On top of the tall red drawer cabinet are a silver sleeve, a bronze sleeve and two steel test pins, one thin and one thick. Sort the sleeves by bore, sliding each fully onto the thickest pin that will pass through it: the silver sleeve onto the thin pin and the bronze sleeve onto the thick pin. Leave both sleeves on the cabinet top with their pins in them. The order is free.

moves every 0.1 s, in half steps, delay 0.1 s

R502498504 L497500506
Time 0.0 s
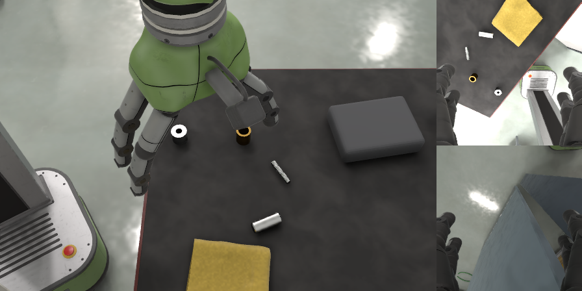C557 R250609214500600500586500551126t518426647i518574647m482574647r482426647e269571285 L490597314500600500414500449126t518574647i518426647m482426647r482574647e433558361

hold
hold
R499498506
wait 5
L497502506t500499500i500501500m500501500r500499500
L497512514498500498500t500494500i500506500m500506500r500494500
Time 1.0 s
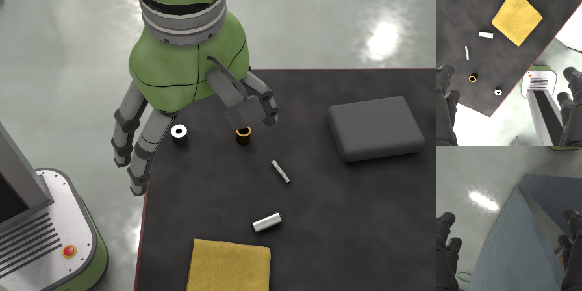C557 R250609214500600500586500551126t518426647i518574647m482574647r482426647e269571285 L490597315500600500414500449126t518574647i518426647m482426647r482574647e433558361

L494524524496500496500t500488500i500512500m500512500r500488500
L491536533495502494500t500488500i500512500m500512500r500488500
L491542539493502489500t500491500i500511500m500511500r500489500
L488552549493502485500t500494500i500511500m500511500r500489500
L485562557493502485500t500495500i500511500m500511500r500489500
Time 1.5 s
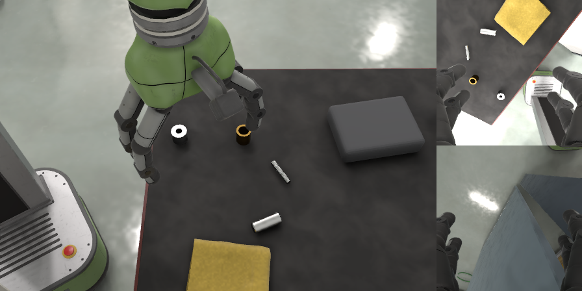C557 R250609214500600500586500551126t518426647i518574647m482574647r482426647e269571285 L489605321507600495414504450103t518560647i518441647m482441647r482559647e430573366

L483570563495504488500t500495500i500511500m500511500r500489500
L483576563500504496500t500494500i500511498m500511498r500489498
L485580561508504505500t500493500i500511494m500511494r500489494
L487582559513504515500t500492500i500512489m500512489r500488489
L487580555516504521500t500491498i500513486m500513486r500487486
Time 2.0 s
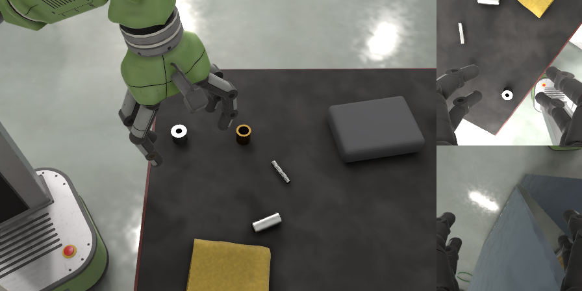C557 R250609214500600500586500551126t518426647i518574647m482574647r482426647e269571285 L484625336512599495412508453076t518551647i518459643m482459643r482541643e421597378

L490572547518502522500t500491494i500511489m500511489r500489489
L491562537517502517500t500491491i500509494m500509494r500491494
L494548528511500513500t500491489i500502498m500502498r500498498
L494532518t500488489i500503499m500503499r500497499
L497514510502500502500t500490493
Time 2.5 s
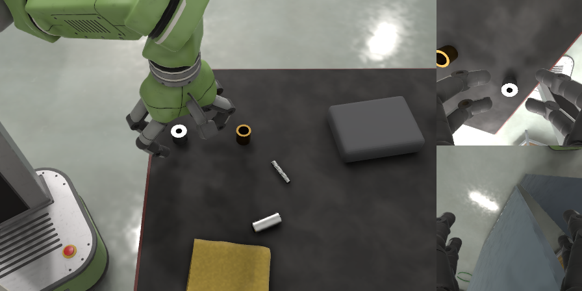C557 R251609214500600500586500551126t518426647i518574647m482574647r482426647e269571284 L482641346496600508411500454048t518536636i518472631m482472631r482528631e421600381

Lt500495499i500504499m500504499r500496499
Lt500498502i500512496m500512496r500488496
Lt500502499i500500501m500500501r500500501
Lt500498497i500497501m500497501r500503501
hold
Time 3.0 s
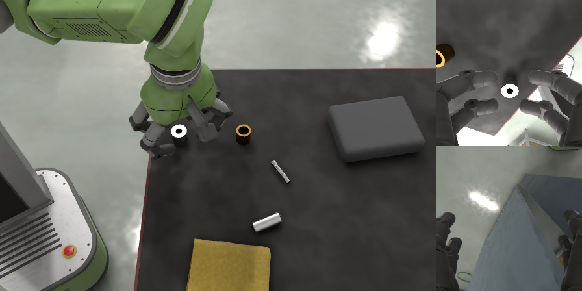C557 R250609214500600500586500551126t518426647i518574647m482574647r482426647e269571284 L481642347496600508411500455034t518529632i518478629m482478629r482522629e421601381

L500498504
Lt500499500
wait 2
L500506500
L500512498
L500518498
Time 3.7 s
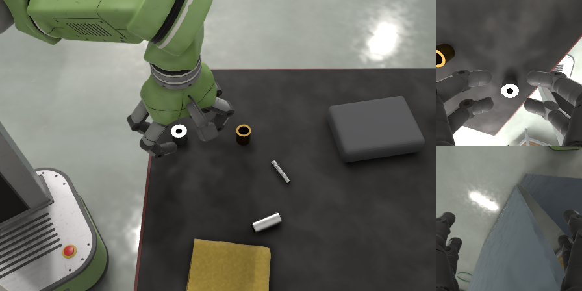C557 R250609214500600500586500551126t518426647i518574647m482574647r482426647e269571284 L481643347496600508411500455037t518526631i518474630m482474630r482526630e421602381

L500520498
L500520500
L500516502
L500512502
L500508504
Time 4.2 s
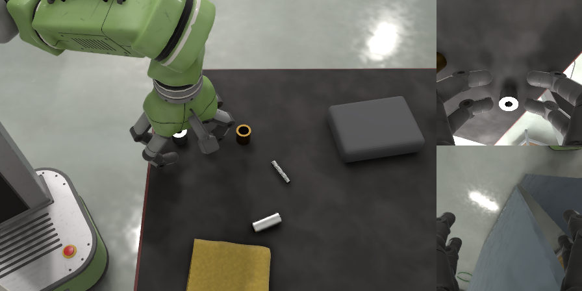C557 R250609214500600500586500551126t518426647i518574647m482574647r482426647e269571284 L482648346496600508411500455037t518526631i518474630m482474630r482526630e421606381

L500504504
hold
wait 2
Lm500503501r500497501
hold
Lm500506498r500494498
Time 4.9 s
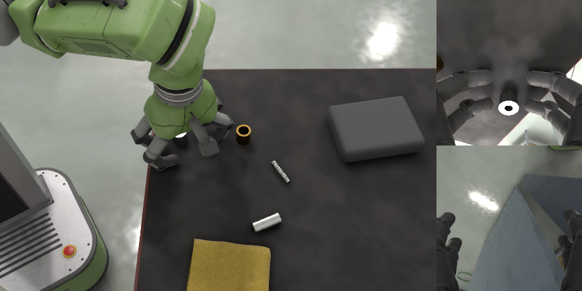C557 R250609214500600500586500551126t518426647i518574647m482574647r482426647e269571284 L482649346496600508411500455037t518526631i518474630m482475631r482525631e421607381

Lm500506498r500494498
Lm500506497r500494497
Lm500506497r500494497
Lm500506497r500494497
Lm500506497r500494497
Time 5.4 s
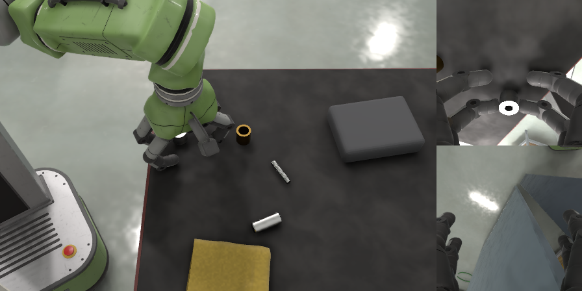C557 R250609214500600500586500551126t518426647i518574647m482574647r482426647e269571284 L482649346496600508411500455037t518526631i518474630m482482628r482518628e421607381

hold
hold
L504486500m500505497r500495497e511498493
L510470497498500500500e515488491
L525460488492500497500
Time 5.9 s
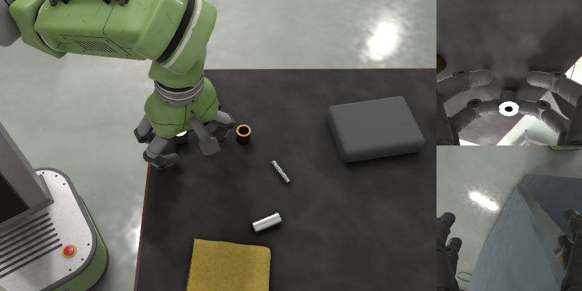C557 R250609214500600500586500551126t518426647i518574647m482574647r482426647e269571284 L482647345496600508411500455037t518526631i518474630m482483627r482517627e421607380

L542458479483502492500
L561460469471504487500
L574464460461504483500
L582472457454504478500
L586478457448504475500
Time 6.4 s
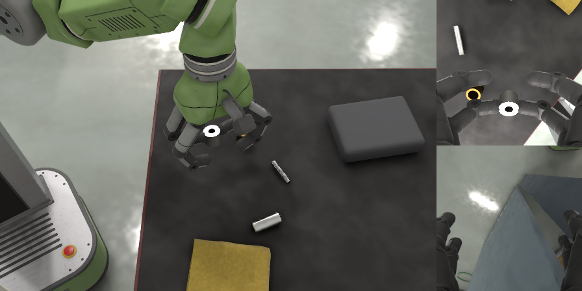C557 R250609214500600500586500551126t518426647i518574647m482574647r482426647e269571284 L497637336506599485410498457037t518526631i518474630m482483627r482517627e430605379

L586486457446504475500
L584492457446504473500
L578504460450502474500
L567512468456502476500
L548520478469500483500
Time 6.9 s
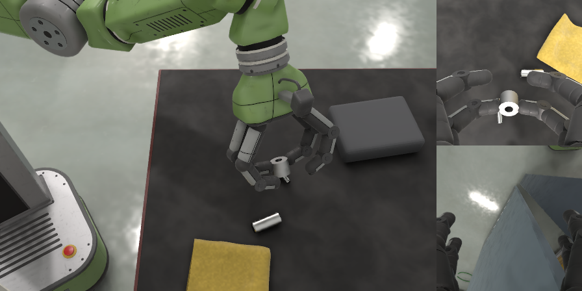C557 R250609214500600500586500551126t518426647i518574647m482574647r482426647e269571285 L519635323523579443408499461037t518526631i518474630m482483627r482517627e439616384

L529522488483500491500
L514516497
hold
L500498502498498498500
L498498502
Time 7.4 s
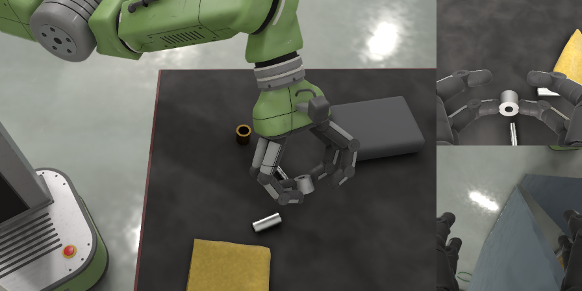C557 R251609214500600500586500551126t518426647i518574647m482574647r482426647e269571285 L525639320527571435408500461037t518526631i518474630m482483627r482517627e440621386

hold
hold
hold
L500506500
L500514498
L500518496
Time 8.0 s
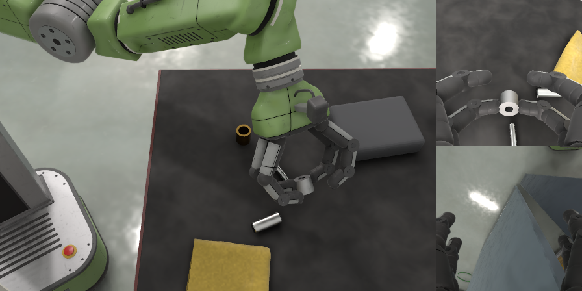C557 R250609214500600500586500551126t518426647i518574647m482574647r482426647e269571284 L525639320528571435408500461037t518526631i518474630m482483627r482517627e440621386

L500520496
L500518500
L498514502
L497506506
L495502508
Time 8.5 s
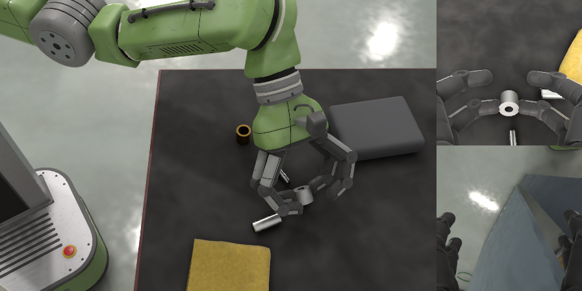C557 R251609214500600500586500551126t518426647i518574647m482574647r482426647e269571285 L525644318528571435408500461037t518526631i518474630m482483627r482517627e439623385

L495502512
L495504512
L497504512
L497504510
L497502508
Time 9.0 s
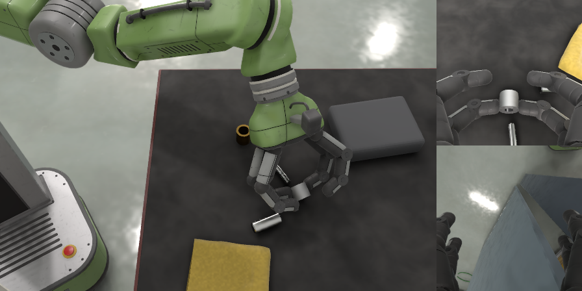C557 R250609214500600500586500551126t518426647i518574647m482574647r482426647e269571284 L524645321528571435408500461037t518526631i518474630m482483627r482517627e438625387

L497502508
hold
hold
hold
Lm500503499r500497499
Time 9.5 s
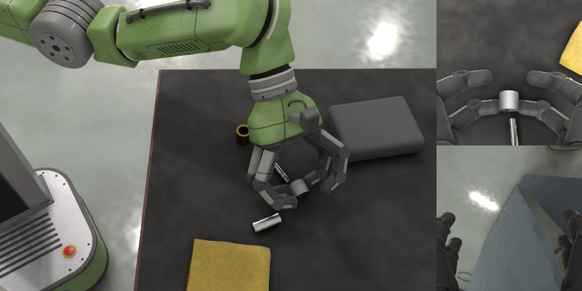C557 R250609214500600500586500551126t518426647i518574647m482574647r482426647e269571284 L524646322528571435408500461037t518526631i518474630m482483627r482517627e438626387

Lm500501500r500499500
Lt500501500i500499500m500499500r500501500
Lt500502500i500498500m500498500r500502500
Lt500503500i500497500m500498500r500502500
Lt500504500i500496500m500497500r500503500
Lm500492501r500507501
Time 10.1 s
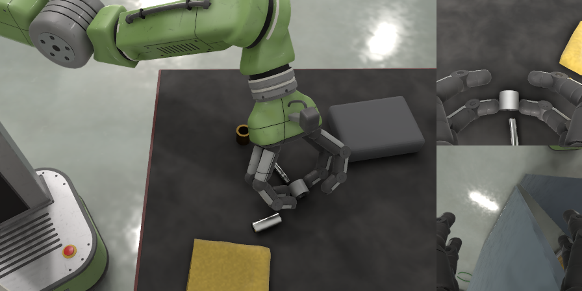C557 R250609214500600500586500551126t518426647i518574647m482574647r482426647e269571284 L524646322528571435408500461040t518528631i518472631m482481627r482519627e438626387

Lt500501500i500499500m500492502r500508502
Li500501500m500493503r500507503
Lt500499500m500496502
L498494502t500499500r500503501
L498482502m500498501
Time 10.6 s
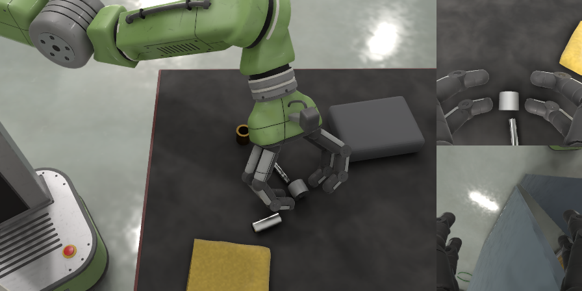C557 R250609214500600500586500551126t518426647i518574647m482574647r482426647e269571284 L524646322528571435408500461044t518530631i518470631m482472630r482528630e438626387

L497476508
L493476515
L488480525
L485484531
L485486531
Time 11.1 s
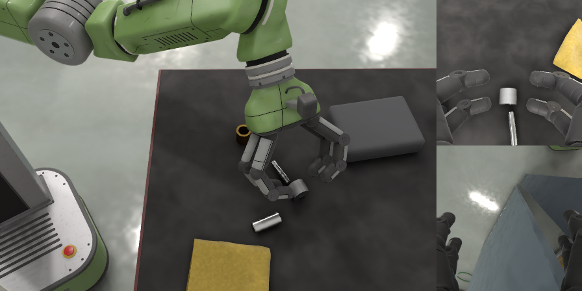C557 R250609214500600500586500551126t518426647i518574647m482574647r482426647e269571284 L523641324528571435408500461043t518529631i518471631m482471631r482529630e437625388

L485488529
L488490523
L491494517
L495496514
hold
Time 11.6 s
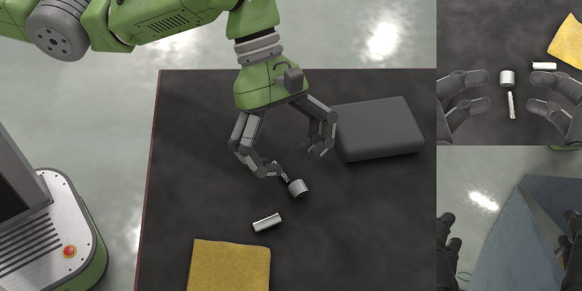C557 R250609214500600500586500551126t518426647i518574647m482574647r482426647e269571284 L519638330528571435408500461043t518529631i518471631m482471631r482529630e435627392

hold
hold
L496504504t500494500i500506500m500506500r500495500
L494510505t500488500i500511500m500511500r500489500
L491514507i500512500m500512500r500488500
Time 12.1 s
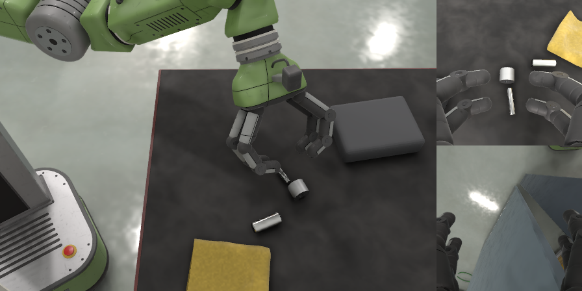C557 R251609214500600500586500551126t518426647i518574647m482574647r482426647e269571284 L519639331528571435408500461038t518527631i518473631m482473631r482527630e435627392

L489516507t500498499i500505498m500505498r500495498
L492516505t500505500i500501500m500501500r500499500
L496518504t500502500i500502500m500502500r500498500
L498516504t500498500
L498514504t500494500
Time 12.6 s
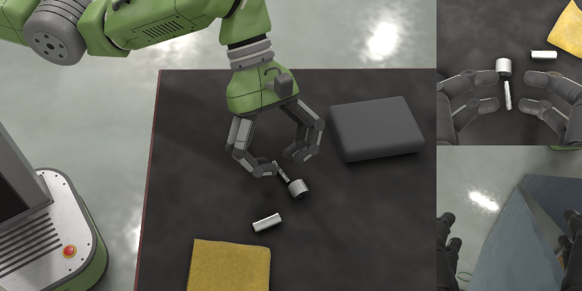C557 R250609214500600500586500551126t518426647i518574647m482574647r482426647e269571284 L517643332528571435408500461025t518522630i518481630m482481630r482519630e432630393

L500510502t500494498i500508497m500508497r500493497
L500506502t500489495i500516492m500516491r500485492
Lt500500499i500502500m500502500r500499500
Lt500502502i500494503m500494503r500505503
Lm500490505r500509505
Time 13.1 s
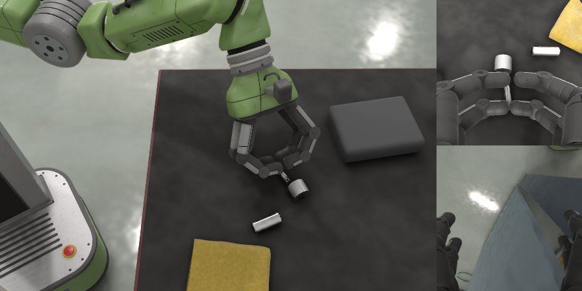C557 R250609214500600500586500551126t518426647i518574647m482574647r482426647e269571284 L517645332528571435408500461006t518514628i518491627m482491627r482510627e432631393

Li500494502r500505503
L500500502m500498501r500502501
L500502502
hold
hold
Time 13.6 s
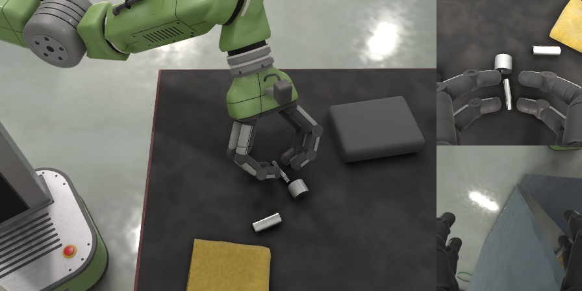C557 R250609214500600500586500551126t518426647i518574647m482574647r482426647e269571284 L517646332528571435408500461018t518517630i518483630m482483631r482517631e432632393

hold
L498502504
hold
L500502502
hold
L500502502
hold
Lt500496500i500503500m500503500r500497500
Lt500494500i500505500m500505500r500495500
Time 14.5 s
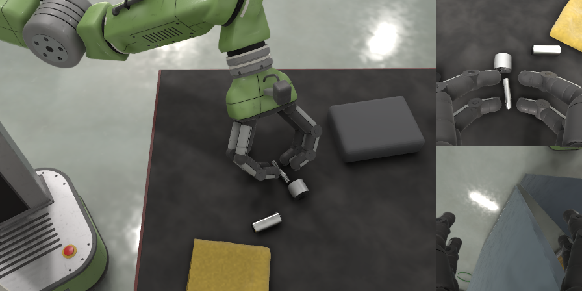C557 R250609214500600500586500551126t518426647i518574647m482574647r482426647e269571284 L517646332528571435408500461018t518517630i518483630m482483631r482517631e432632393

Lm500505500
Lt500496500i500505500m500505500r500495500
Lt500497500i500505500m500505500r500495500
Lt500497500i500505500m500505500r500495500
Lt500497500i500505500m500505500r500495500
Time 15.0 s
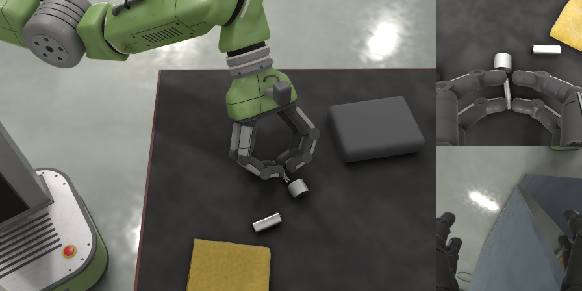C557 R250609214500600500586500551126t518426647i518574647m482574647r482426647e269571284 L517646332528571435408500461004t518510631i518490631m482490630r482510630e432632393

Lt500496500i500505500m500499500r500501500
Lt500496500m500499500r500501500
Lt500500499i500502498m500503498r500497498
Lt500499498i500504497m500506498r500494498
Lt500500498i500503497m500505498r500495498
Li500502499r500496499
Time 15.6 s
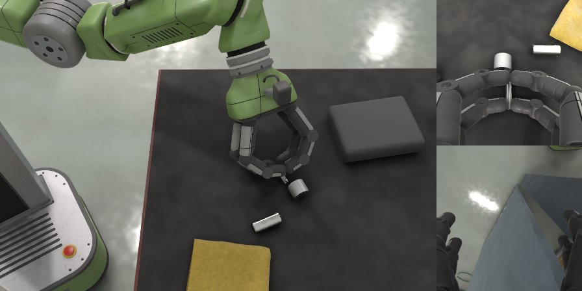C557 R250609214500600500586500551126t518426647i518574647m482574647r482426647e269571284 L517646332528571435408500461000t518507630i518494630m482491630r482510630e432632393

Li500502499m500504498
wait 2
L500498502
L502494502
L506492503r500496498
L508492503
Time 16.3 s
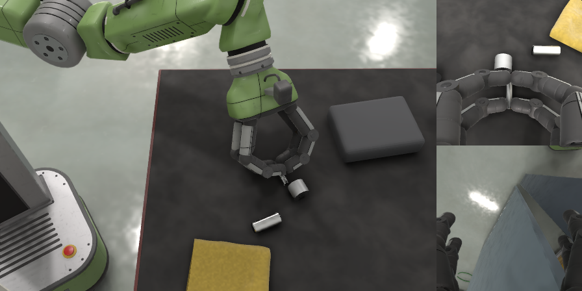C557 R250609214500600500586500551126t518426647i518574647m482574647r482426647e269571284 L517646332528571435408500461000t518508630i518494630m482491631r482509631e432631393

L508492503
L508492501
L506496501
L504498502
hold
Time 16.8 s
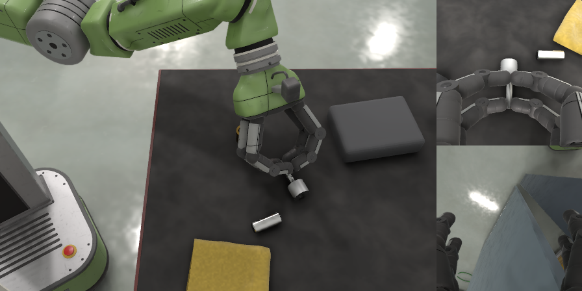C557 R250609214500600500586500551126t518426647i518574647m482574647r482426647e269571284 L519644332528571435408500461000t518508630i518494630m482491631r482509631e434629393

hold
hold
hold
hold
L498498502
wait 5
L500498500
L502498498
L502498496
L503498494
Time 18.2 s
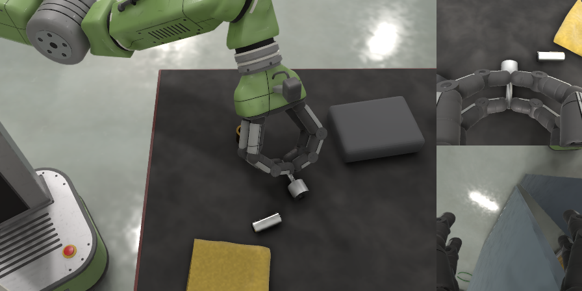C557 R250609214500600500586500551126t518426647i518574647m482574647r482426647e269571284 L520644331528571435408500461000t518508630i518494630m482491631r482509631e434629392

L503500492
L503500492
L505500490
L505500490
L505500490
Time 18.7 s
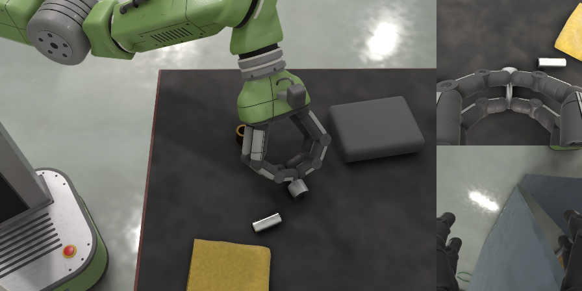C557 R250609214500600500586500551126t518426647i518574647m482574647r482426647e269571284 L521644329528571435408500461000t518508630i518494630m482491631r482509631e435628391

L503498490
L503498490
L503498492
L502498496
L502498498
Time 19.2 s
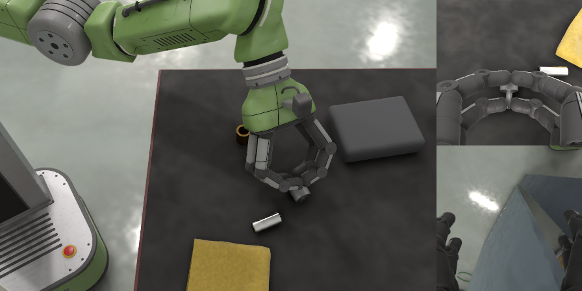C557 R250609214500600500586500551126t518426647i518574647m482574647r482426647e269571284 L522644326528571435408500461000t518508630i518494630m482491631r482509631e436627389

hold
hold
hold
L498496504490500495500
L498494504481500492500
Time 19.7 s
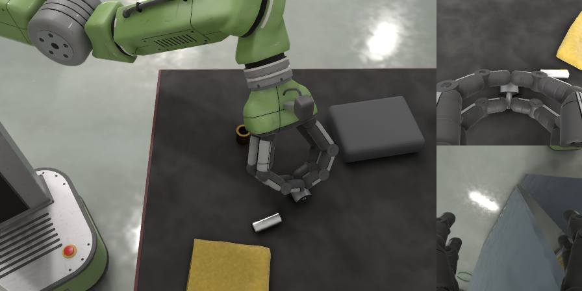C557 R250609214500600500586500551126t518426647i518574647m482574647r482426647e269571284 L523644325528570434408500461000t518508630i518494630m482491631r482509631e436626389

L498492504475500490500
L500490504471502487500
L497490506469500487500
L495490508469500487500
L495492510469500487500
